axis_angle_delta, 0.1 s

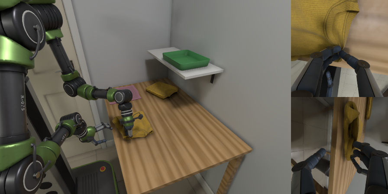R 251 -59 816, 79 29 -55, 52 18 84, 70, tips 0 -44 145, 12 42 147, -12 43 147. L 372 -113 821, 0 14 -99, 0 -99 -14, 0, tips 0 5 144, 12 -5 146, -12 -7 146. Base. Camera 269 -746 1457, 27 81 -52, 94 -33 -3

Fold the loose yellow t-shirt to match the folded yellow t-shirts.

right position: 0.0 0.0 0.0; gripper: 7.0; thumb: 0.0 0.0 0.0; index: 0.0 0.0 0.0; middle: 0.0 0.0 0.0
left position: -0.1 -0.1 -0.4; rotation: 0.82 -0.57 -0.01 0.4; thumb: 0.0 0.2 -0.3; index: 0.0 -0.5 -0.2; middle: 0.0 -0.3 -0.2
